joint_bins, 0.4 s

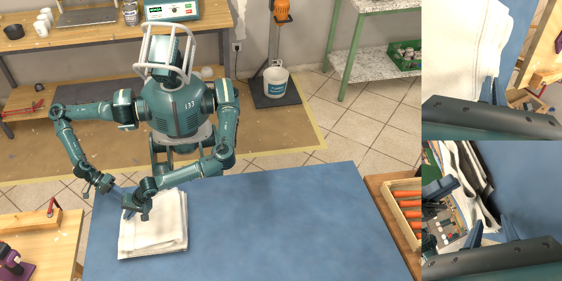R joints 111 109 -138 129 -61 38 -160, 312 -266 49, 37 73 -58, -25 -52 -81, 39. L joints 85 -7 -96 71 -84 50 76, 434 -237 79, 0 -57 -82, 1 -82 57, 6. Torso joints 333. Base. Camera 1245 93 1289, -70 3 -72, 10 99 -6

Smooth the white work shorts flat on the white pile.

125 125 128 127 132 123 124 90 132 128 122 129 134 121 128 22 125 128 128 128
